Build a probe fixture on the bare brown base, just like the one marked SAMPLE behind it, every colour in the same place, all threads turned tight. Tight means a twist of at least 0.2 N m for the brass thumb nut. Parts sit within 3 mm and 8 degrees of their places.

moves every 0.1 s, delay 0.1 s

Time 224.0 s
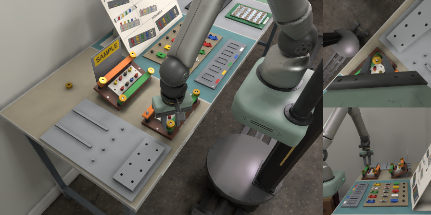C550 R510677376500600500411500454034e552554422

R500500501500490500500
hold
R500500500500500500500
R500500500500504500466
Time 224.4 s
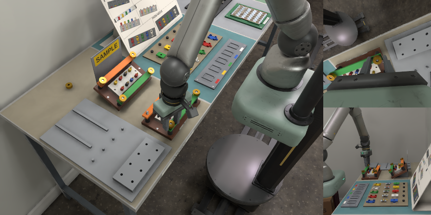C550 R510677376500600500421500438034e552554423

R500500500500524500500
R500501500500544500500
R500501500500553500500
R500501500500556500500
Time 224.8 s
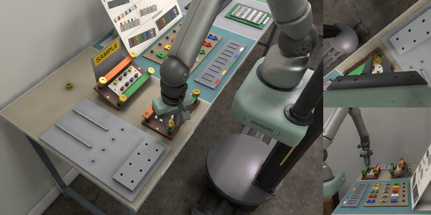C550 R509677376500600500405500468024e553553420

R500501500500556500500
R500501500500555500500
R501501500500555500500
R501501500500555500500
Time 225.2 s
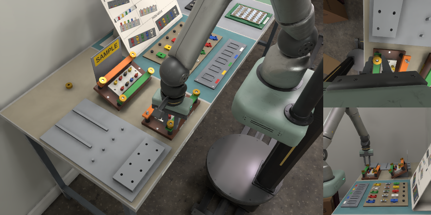C550 R509677376500600500419500559024e558551411

R501501500500555500500
R501501500500553500500
R501500500500540500500
R501500500500526500500
